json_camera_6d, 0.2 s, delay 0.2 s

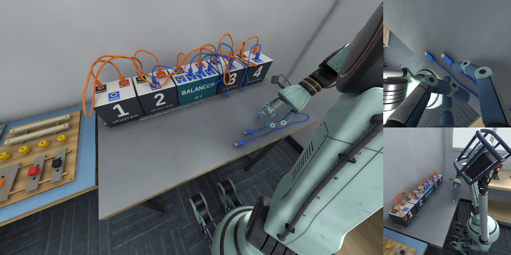R 278 -33 495, -61 60 51, 73 19 65, 30, tips 0 28 102, 18 10 147, -18 10 147. Base. Camera 448, 0 -59 -81
{"arm": {"position": [0.278, -0.033, 0.495], "rotation": [-0.297, -0.774, 0.559, 0.732, 0.191, 0.654], "gripper": 0.030, "thumb": [0.000, 0.028, 0.102], "index": [0.018, 0.010, 0.147], "middle": [-0.018, 0.010, 0.147]}, "base": [0.000, 0.000, 0.000]}

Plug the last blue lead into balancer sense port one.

{"arm": {"position": [0.281, -0.028, 0.496], "rotation": [-0.303, -0.771, 0.560, 0.736, 0.184, 0.651], "gripper": 0.031, "thumb": [0.000, 0.028, 0.102], "index": [0.018, 0.011, 0.147], "middle": [-0.019, 0.011, 0.147]}, "base": [0.000, 0.000, 0.000]}
